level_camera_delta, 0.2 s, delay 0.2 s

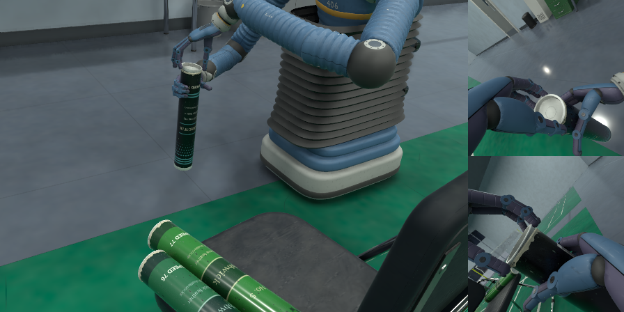R -81 580 1436, 38 -6 -92, -92 4 -38, 62, tips 9 5 145, 22 84 141, 8 80 142, -10 84 137. L -74 509 1452, -3 100 6, 100 3 -2, 72, tips 20 -30 148, 23 -110 142, 6 -124 142, -10 -104 137. Camera 1080, 3 50 86, 100 -7 0

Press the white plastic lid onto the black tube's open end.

R500500500500500500485t501511501i499488499m500499500r500498500 L500500499501502499485t500499500i499505501m500500500r500501500
